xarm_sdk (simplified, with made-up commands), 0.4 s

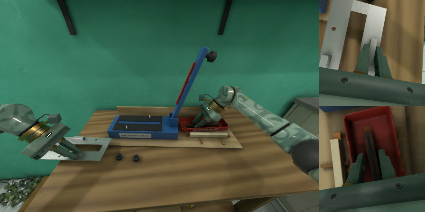R 617 -186 36, 1 52 -85, 100 8 6, 27. L 419 321 64, -2 -57 -82, -100 2 1, 11. Base. Head 1 34. Camera 197 2 434, 83 2 -56, 2 -100 0
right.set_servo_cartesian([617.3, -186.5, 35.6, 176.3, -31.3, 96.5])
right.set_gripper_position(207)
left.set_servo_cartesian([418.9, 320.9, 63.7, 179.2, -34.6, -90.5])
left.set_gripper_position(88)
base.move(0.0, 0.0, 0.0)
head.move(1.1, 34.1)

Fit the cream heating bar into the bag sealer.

right.set_servo_cartesian([613.2, -186.9, 63.7, 176.6, -31.4, 96.1])
left.set_servo_cartesian([418.7, 321.0, 64.7, 179.4, -34.6, -90.6])
left.set_gripper_position(0)
base.move(0.0, -0.1, 0.0)
